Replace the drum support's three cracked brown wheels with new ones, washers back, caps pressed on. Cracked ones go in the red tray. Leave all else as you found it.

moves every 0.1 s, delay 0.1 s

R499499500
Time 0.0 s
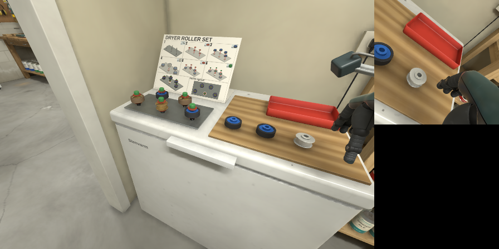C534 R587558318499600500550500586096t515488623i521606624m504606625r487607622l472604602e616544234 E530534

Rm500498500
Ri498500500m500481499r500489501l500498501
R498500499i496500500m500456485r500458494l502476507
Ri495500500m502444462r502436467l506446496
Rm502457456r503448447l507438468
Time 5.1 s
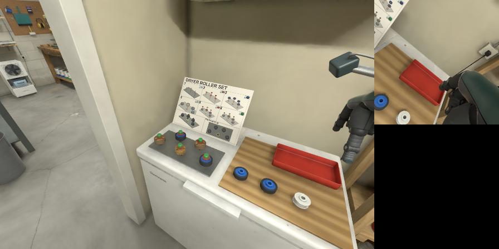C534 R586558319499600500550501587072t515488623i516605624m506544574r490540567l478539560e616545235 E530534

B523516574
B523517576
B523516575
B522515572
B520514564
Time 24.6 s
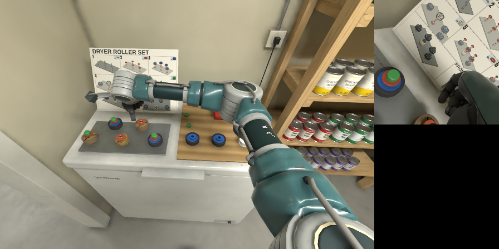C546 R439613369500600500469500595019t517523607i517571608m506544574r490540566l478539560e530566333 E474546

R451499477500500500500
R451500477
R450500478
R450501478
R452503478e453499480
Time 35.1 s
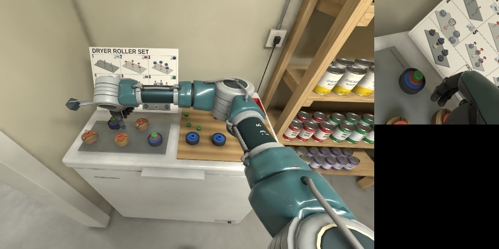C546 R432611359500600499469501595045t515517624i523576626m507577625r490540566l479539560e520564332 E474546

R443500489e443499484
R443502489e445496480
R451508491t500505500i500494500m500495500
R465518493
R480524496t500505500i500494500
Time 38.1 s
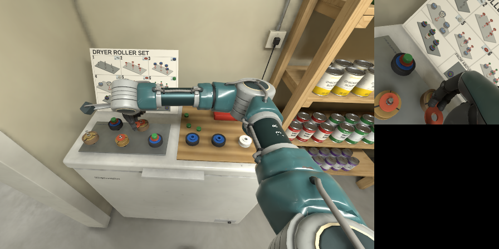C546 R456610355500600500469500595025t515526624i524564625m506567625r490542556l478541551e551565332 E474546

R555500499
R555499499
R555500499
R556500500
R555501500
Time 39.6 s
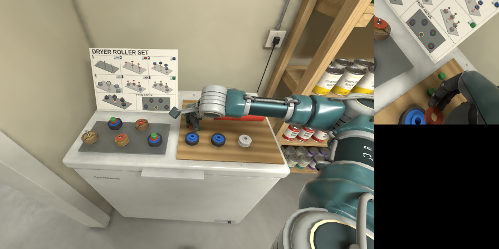C546 R505617356500600499469501595025t515526624i524564625m506567625r490543556l478541551e593563311 E474546

R498524499
R499518499
R499510499t501509498i499496499m500496499
R499504499t500503500i500499500m500499500
Rt500499500i500501500m500501500
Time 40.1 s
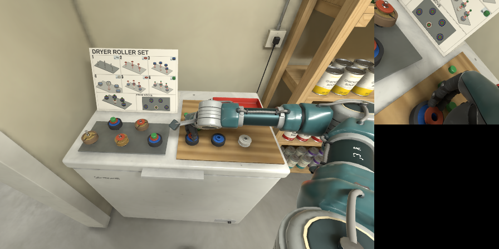C546 R504627356500600500469500595025t515526624i524564625m506567625r490543556l478541551e592565312 E474546

R500499498t500499500i500501500m500501500
Rt500498500i500502500m500502500
Rt500498500i500503500m500503500
Rt500495500i500507500m500506500r500499501l500499501
Rt500494500i500510500m500507500r500497503l501498503
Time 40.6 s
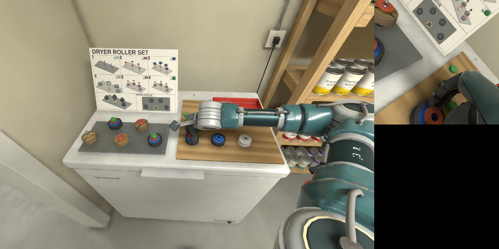C546 R505627356500600500469500595031t515523625i524567625m507570625r490543556l478541551e592565311 E474546

Rr500498506l501498505
Rr500499504l500499504
Rr500500503l500500502
Rr500500502l500500502
hold
Rr500500502
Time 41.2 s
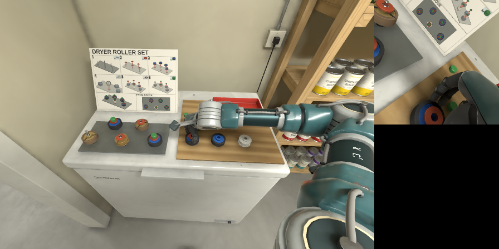C546 R505627356500600500469500595044t515517625i524576625m507577625r490540563l478539557e592565311 E474546

Rr500500502l500500502
hold
Rr500500502
R499497499t500497500i500503500m500502500l501500501
R498484499t500492500i500508500m500508500
R494470499t500487500i500513500m500513500
R480464498
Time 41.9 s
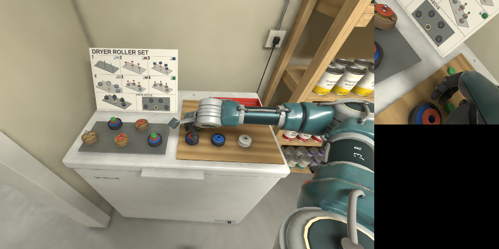C546 R504621356500600500469500595058t515510625i524584626m507584625r490540566l479539559e592564312 E474546

R463468497e471495524
R451480498e459498530
R446491499e452501530
R444498498
R444499497
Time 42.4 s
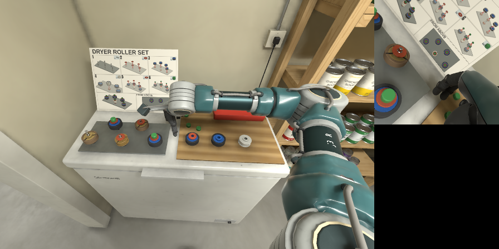C546 R480612355500600499469501595071t515504625i524589625m507590625r491540566l479539559e571564326 E474546

R444499497
R443499498
R443500498e445502511
R443500498e446500507
R444499498e446500503
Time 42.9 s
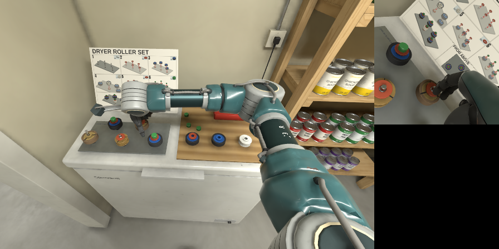C546 R450612355500600499469501595071t515504625i524589625m507590625r490540566l479539559e541565333 E474546

R444499498e445501499
R444499497e447499496
R443499497
R443499498
R444500498
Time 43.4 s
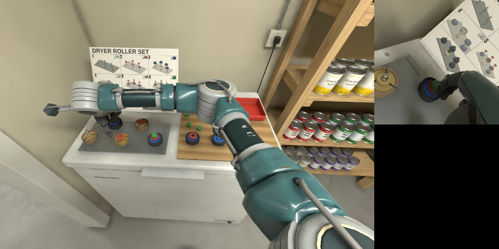C546 R420611354501600499469501595071t515504625i524589625m507590625r490540566l479539559e512564330 E474546

R445505498
R450512498t500502500i499497500m500497500
R468524499t500504500i499495500m500495500e468507481
R488533499t500505500i500495500
R500530500t500504500i500495500m500495500
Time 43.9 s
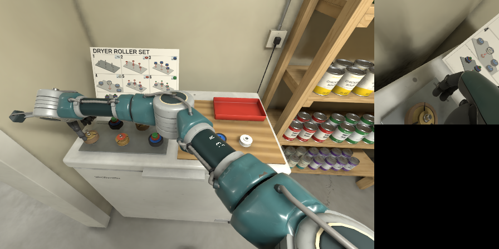C546 R401621354501600500469500595064t515507625i523585625m507586625r490540566l479539559e492568320 E474546

R502521500t500504500i500495500m500495500
R500509500t500504500i500495500m500495500
R500503499t500504500i500495500m500495500
Rt500499500i500495500m500495500
Rt500501500i500499500m499500500
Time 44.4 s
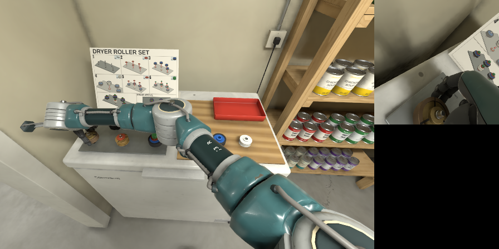C546 R401626354500600500469500595055t515510625i524579626m507580625r490540566l479539559e492571320 E474546

Rt500508500i500497500m500498500r500500499l500500499
Rt501516499i500495499m500496499r500500497l500500497
Rt501519498i499493499m500492498
Ri499492499r500500497
R500498499t501518498i499490499m500490498r500500497l501501498
R500488499l501501498
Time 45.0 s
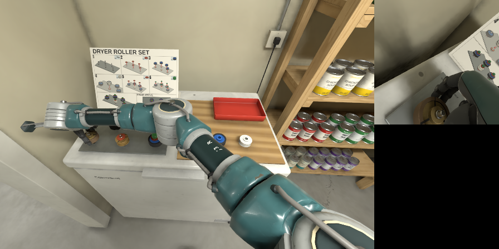C546 R401626354500600500469500595052t515512625i524579625m506579625r491540562l479539556e492571320 E474546

R500476498r499500497l501501498
R501467498r499500497l500500498
R504465500
R521471506r500501498l500500498
R540480514e539490521
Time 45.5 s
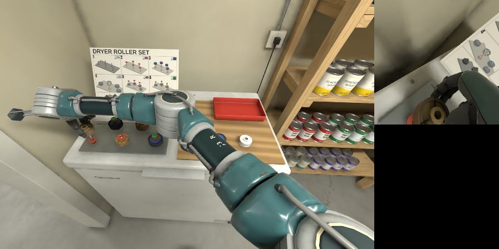C546 R404612355500600500469500595052t515512625i524578625m507579625r490540558l479540553e496565323 E474546

R551490518e549495522
R554495518r500501499l500501499e551498519
R554499518
R553500518
R552500518r500501499l500501499
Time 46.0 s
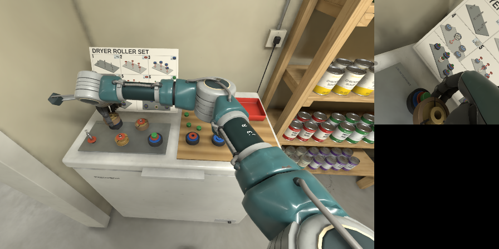C546 R431609365500600500469500595052t515512625i524578625m507579625r490541557l478541552e523563332 E474546

R552500517e549500504
R553499517e549498501
R553499518e548499498
R552500518e547500495
R552499518e545498493
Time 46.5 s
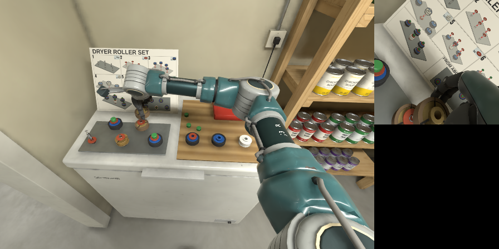C546 R459610375500600500469500595052t515512625i524578625m507579625r490542556l478542551e548564332 E474546

R552499518
R552499518
R553499517
R553499517
R552499518e537496483
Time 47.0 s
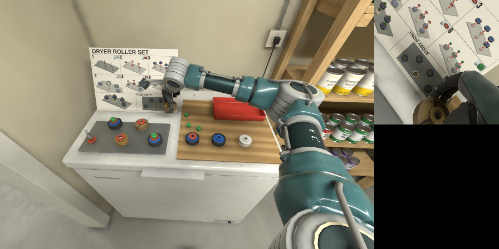C546 R487609385500600500469500595052t515512625i524578625m507579625r490542556l478542551e570563326 E474546

R552499518
R552499518t502519498r499501500
R552499518
R552499518
R552499518
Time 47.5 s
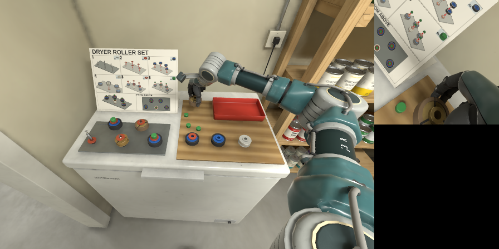C546 R514610395500600500469500595052t516512625i524578625m507579625r490543556l478542551e585562317 E474546

R552499517
R552500517
R551505518501500500500e512498490
R547513516e509499492
R533522511
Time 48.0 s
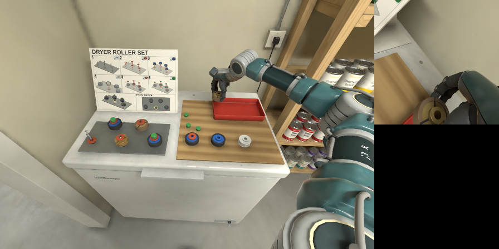C546 R541612405500600500469500595052t516512625i524578625m507579625r490543556l478542551e593561311 E474546

R517528505
R506520501
hold
hold
hold
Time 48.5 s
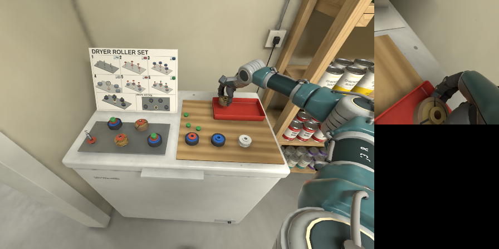C546 R546620407500600500469500595052t516512625i524578625m507579625r490543556l478542551e593563311 E474546

hold
hold
R497512499
R496523499
R497526498
R499518499t501514498i499493499m499493499
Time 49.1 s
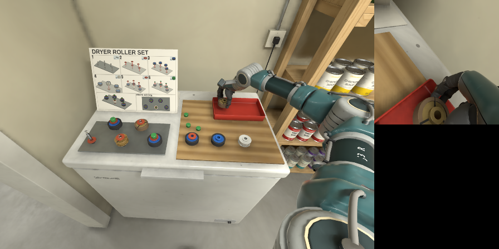C546 R545627407500600500469500595052t516512625i524578625m507579625r490543556l478542551e592565312 E474546

R500509498t500505500i500498500m500498500
Rt500499500i500501500m500501500
R499499498t500499500i500501500
Rt500498500i500502500m500502500
Rt500498500i500502500m500502500
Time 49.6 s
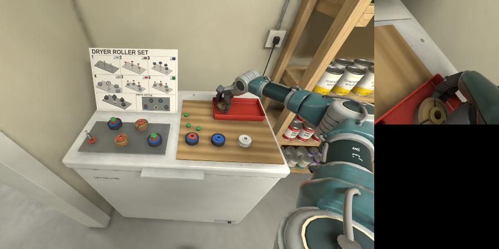C546 R545630407500600500469500595056t515509625i524580625m506581625r490543556l478542551e591566312 E474546

Rt500495500i500507500m500506500r500499501l500499501
Rt500493500i500509500m500508500r500500503
Rt500496500m500507500r500499504l501498505
Rm500505500r501497504l501499503
Rm500504500r500498506l501499506
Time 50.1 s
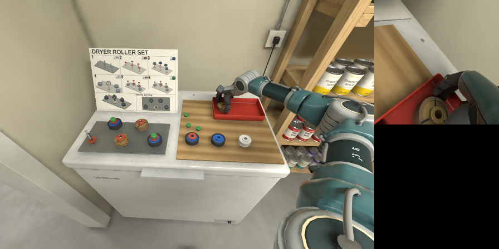C546 R545630407500600500469500595070t515503625i524589626m506588625r490541560l478540554e591566312 E474546

Rm500504500
Rl500499504
Rr500500502l500500502
hold
R499496498
R499483498
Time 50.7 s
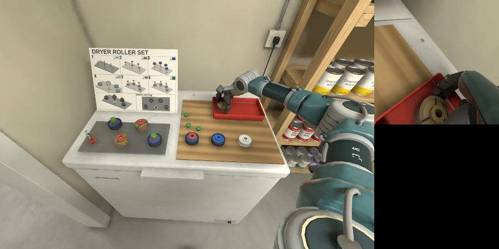C546 R545630407500600500469500595071t515504625i524589626m507590625r490540566l478539559e591566312 E474546

R497470495m499501500
R486468481m500499500
R474476465500499500500m500498500
R466486457
R464495455
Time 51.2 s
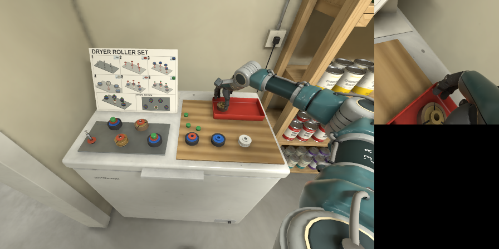C546 R538618398500600501468499595071t515504625i524589625m506590625r490540566l478539559e596562308 E474546

R464500454e505497495
R464500454e503497497
R464499454e500499500
R464500453e497501503
R464501454
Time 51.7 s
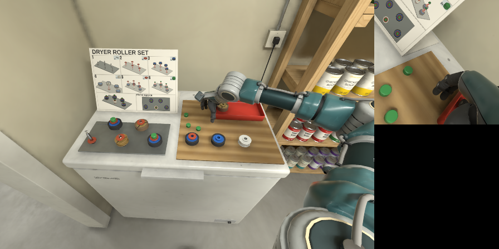C546 R519618374500600501468499595071t515504625i524589625m506590625r490540566l478539559e597562307 E474546

R465503456
R472510464
R480515474
R490512486
hold
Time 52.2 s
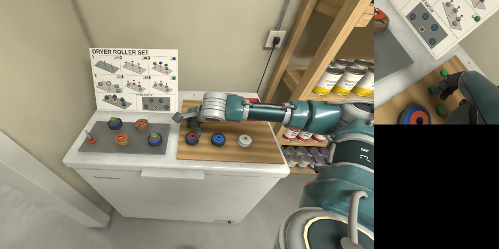C546 R505622356500600500468500595071t515504625i524589625m506590625r490540566l478539559e593565311 E474546

R499500498
hold
R499501499t500502500i500498500m500497500
R500509499t500504500i500495500m500495500
R500518499m500495500
R500520499t499504500i500495500m500495500
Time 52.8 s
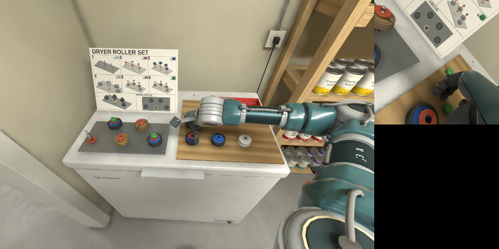C546 R505625356500600500468500595066t516506625i524586625m506586625r490540566l478539559e593566311 E474546

R499517498t499504500i500495500m500495500
R499509498i500495500m500495500
Rt500503500i500495500m500495500
Rt500504500i500495500m500495500
R500499499t500499500i500495500m500500499
